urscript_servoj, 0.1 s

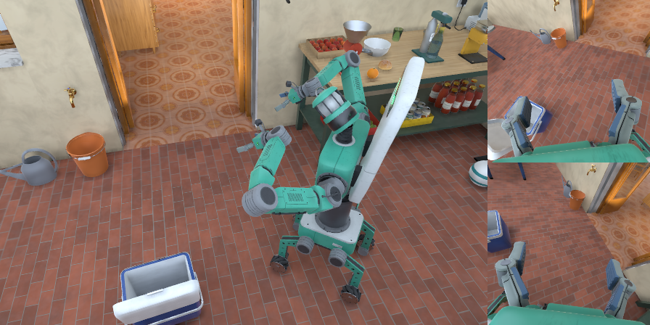R joints 144 50 73 136 77 69 80, 443 -188 932, 80 17 -57, 21 -98 1, 116. L joints 132 52 87 136 75 77 78, 442 188 932, 81 -17 -57, -21 -98 0, 116. Torso joints 8. Base. Camera -119 1313 1969, 34 -65 -68, -89 -45 -1
servoj([2.5094, 0.8793, 1.2812, 2.3710, 1.3521, 1.2013, 1.3878]) # right
rq_move(0) # right
servoj([2.2993, 0.9062, 1.5128, 2.3750, 1.3146, 1.3401, 1.3593]) # left
rq_move(1) # left
set_torso([0.008])
set_base([0.000, 0.000, 0.0000])

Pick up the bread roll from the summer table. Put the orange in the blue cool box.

servoj([2.5086, 0.8764, 1.2805, 2.3680, 1.3537, 1.2019, 1.3871]) # right
servoj([2.2978, 0.9080, 1.5122, 2.3753, 1.3122, 1.3382, 1.3585]) # left
rq_move(0) # left
set_base([-0.030, 0.021, -0.0761])
